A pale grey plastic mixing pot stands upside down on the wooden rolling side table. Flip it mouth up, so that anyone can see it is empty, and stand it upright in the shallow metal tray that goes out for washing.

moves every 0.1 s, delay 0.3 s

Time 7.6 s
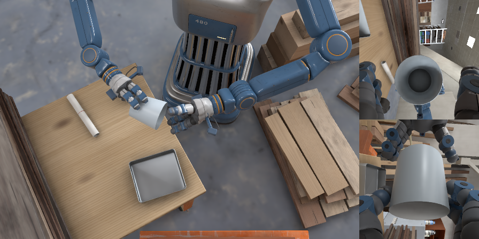C572 R469757347567500425499400500069t500453616i515545617m485545617e422743463 L494757336406500466500400500115t500572616i515429617m485429617e614749390

L482500508t500490499i500510499m500510499
L489500506t500489500i500511500m500511500
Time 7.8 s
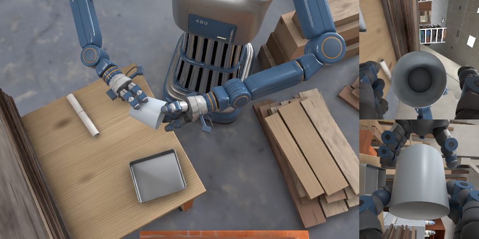C572 R469757347567500425499400500069t500453616i515545617m485545617e422743463 L489757339405500467500400500106t500565617i515437618m485437618e611752390

L495499503t500488500i500512500m500512500
Lt500498500i500502500m500502500
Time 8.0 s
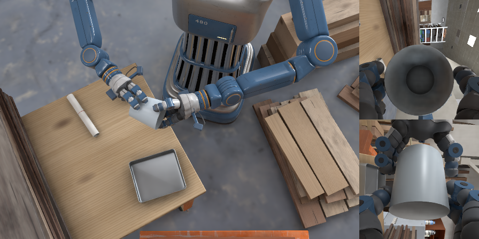C572 R469757347567500425499400500069t500453616i515545617m485545617e422743463 L484757341405500468500400500094t500559616i515443618m485443618e607756390

Lt500497500i500502500m500501500
Lt500495500i500505500m500503500
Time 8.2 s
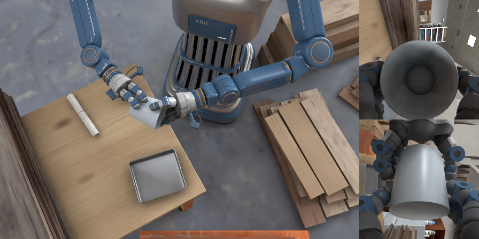C572 R469757347567500425499400500069t500453616i515545617m485545617e422743463 L482757342405500467500400500082t500553616i515448617m485448617e604759390

Lt500493500
Lt500492500i500508500m500506500
Rt500506500i499495500m500495500 Lt500492500i500508500m500506500
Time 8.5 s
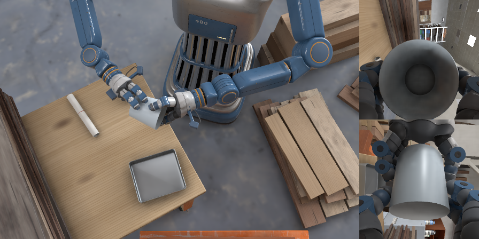C572 R469757347567500425499400500069t500453616i515545617m485545617e422743463 L482757342405500467500400500079t500552616i515449617m485451617e604759391

R499499501t500502500i500498500m500498500
R497499502t500499500i500501500m500501500 L502500499m500506500
R490499506t500499500m500501500 L506500496
R481500510t500498500i500503500m500502500 L511500492
R472500517t500497500i500503500m500503500 L512499489498501497500
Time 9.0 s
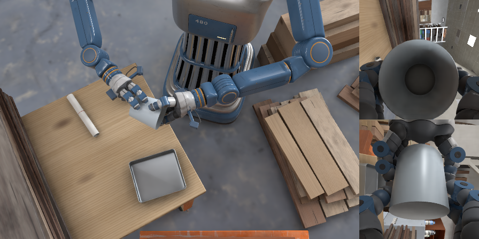C572 R469757347567500426499400500069t500453616i515545617m485545617e422743463 L482757342405500467500400500078t500551616i515450617m485451617e604759391

R467500522t500494500i500506500m500506500 L510498485497501493500
R466499527t500489500i500511500m500511500 L507498483495500489500
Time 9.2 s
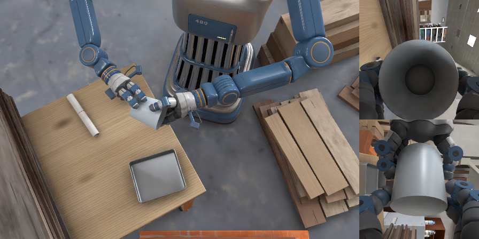C572 R467757348567500426499400500071t500452616i516545617m485545617e421742464 L483757341405500467500400500078t500551616i515450617m485451617e605758390

R470500529t500488500i500513500m500513500 L504499481493500486500
R476500526 L502499481493501484500
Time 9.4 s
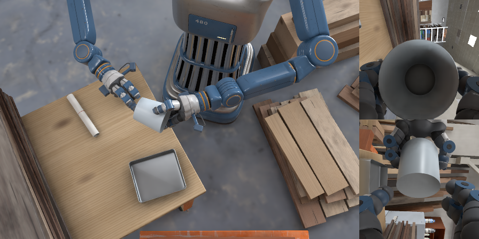C572 R461757351567500425499400500073t500451616i516547617m485546617e420741467 L485758338405501468498400501078t500551616i515450617m485451617e607753389

R483500521 L501499481492501483500
R491500512 L499500480492501483500
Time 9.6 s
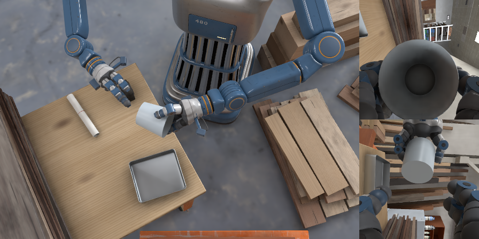C572 R453757357567500425499400500081t500447616i516550617m485550617e418740473 L487757335406508468490401505078t500551616i515450617m485451617e608744386

L498501480492501483500
L497501481492500483500
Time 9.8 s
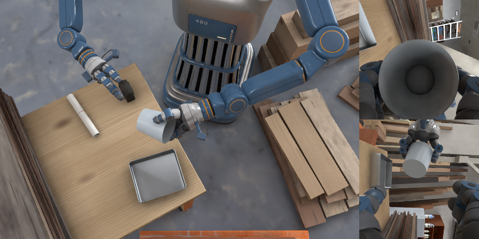C572 R448757363567500425499400500095t500440616i516558618m485558618e417739479 L487757330407517468479403510078t500551616i515450617m485451617e605731382

L497502481492500483500
L496503482492500483500
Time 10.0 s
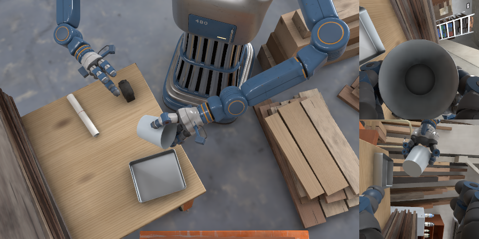C572 R446757366567500425499400500099t500438616i516560617m485560617e417739481 L487758326409527467467407517078t500551616i515450617m485451617e600719381

L495503482492501483500
L495505482492501482500
